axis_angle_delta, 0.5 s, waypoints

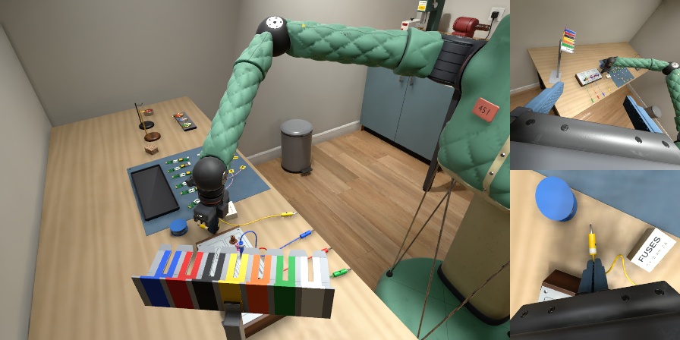R 871 -183 803, 8 -8 -99, -70 -71 0, 1. L 490 374 1367, 63 -56 -54, -54 -81 22, 110. Camera 905 470 1453, -21 -79 -58, -95 30 -6

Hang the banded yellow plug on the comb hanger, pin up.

right position: -0.1 0.1 -0.2; rotation: 0.81 0.07 -0.58 0.1; gripper: 4.0
left position: 0.0 0.0 0.0
